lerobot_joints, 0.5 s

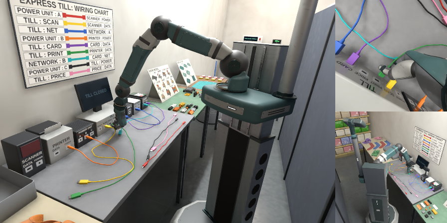R joints 47 62 91 14 -167, 444 -449 839, 41 -64 -65, -30 58 -76, 0, tips 48 48 117, 20 48 121, 5 37 70. Torso joints 752. Base. Camera 757 590 1343, -51 -78 -36, -85 53 5
{"j1.pos": 47.3, "j2.pos": 62.0, "j3.pos": 91.1, "j4.pos": 14.3, "j5.pos": -167.4, "grip.pos": 0, "thumb_x.pos": 48.0, "thumb_y.pos": 48.1, "thumb_z.pos": 117.1, "index_x.pos": 19.7, "index_y.pos": 48.0, "index_z.pos": 121.4, "middle_x.pos": 5.4, "middle_y.pos": 36.6, "middle_z.pos": 70.3, "t1.pos": 751.7, "forward.pos": 0.0, "left.pos": 0.0, "turn_left.pos": 0.0}

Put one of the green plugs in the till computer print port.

{"j1.pos": 47.3, "j2.pos": 61.6, "j3.pos": 91.5, "j4.pos": 13.7, "j5.pos": -167.8, "grip.pos": 0, "thumb_x.pos": 42.2, "thumb_y.pos": 51.4, "thumb_z.pos": 117.2, "index_x.pos": 19.9, "index_y.pos": 44.6, "index_z.pos": 119.7, "middle_x.pos": 5.2, "middle_y.pos": 36.7, "middle_z.pos": 70.3, "t1.pos": 751.6, "forward.pos": 0.2, "left.pos": 0.0, "turn_left.pos": 0.0}
